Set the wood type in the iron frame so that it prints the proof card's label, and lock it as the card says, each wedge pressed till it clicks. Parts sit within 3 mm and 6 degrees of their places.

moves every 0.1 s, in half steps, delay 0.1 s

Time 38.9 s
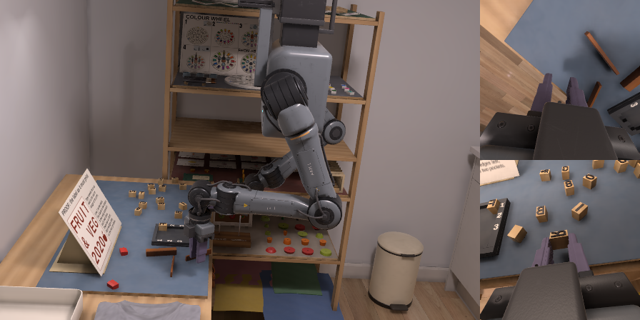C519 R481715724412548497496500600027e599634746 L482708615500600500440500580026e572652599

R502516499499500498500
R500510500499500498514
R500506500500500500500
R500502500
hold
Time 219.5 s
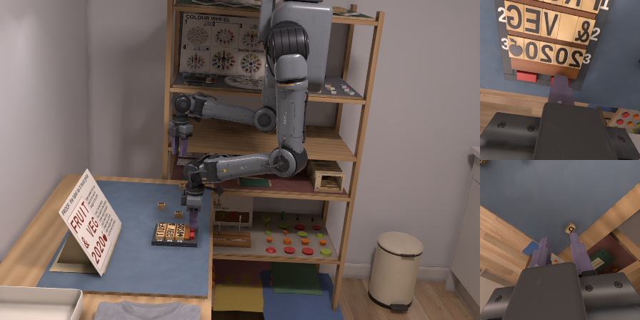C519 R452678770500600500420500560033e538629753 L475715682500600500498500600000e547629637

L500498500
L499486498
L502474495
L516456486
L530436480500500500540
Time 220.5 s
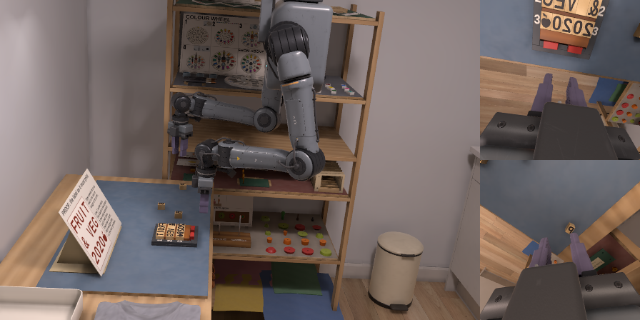C519 R452678770500600500420500560033e538629753 L484695675499600500498500600032e558627625

L499500498499500498538
hold
hold
hold
hold
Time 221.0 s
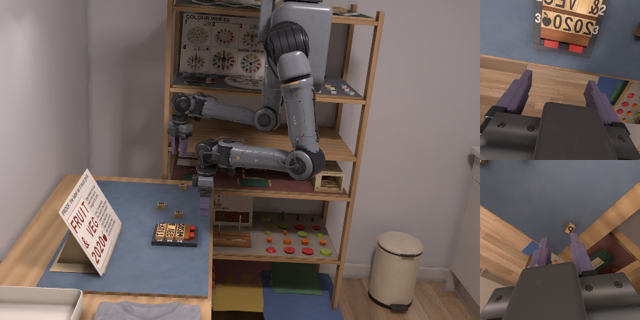C519 R452678770500600500420500560033e538630753 L484694675500600500498500600085e558627626

hold
hold
hold
hold
hold
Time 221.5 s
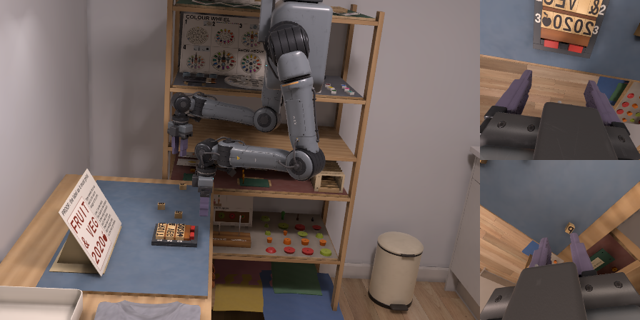C519 R452678770500600500420500560033e538630753 L484694675500600500498500600085e558627626

hold
hold
hold
hold
hold
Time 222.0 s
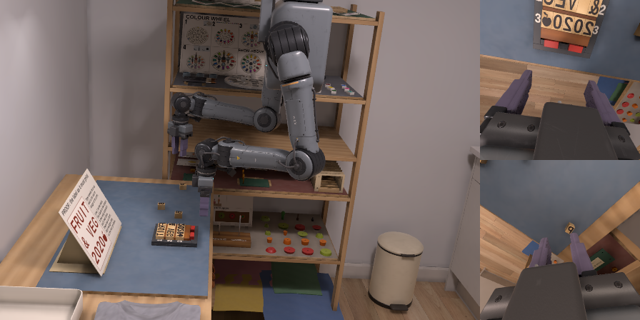C519 R452678770500600500420500560033e538630753 L484694675500600500498500600085e558627626

done
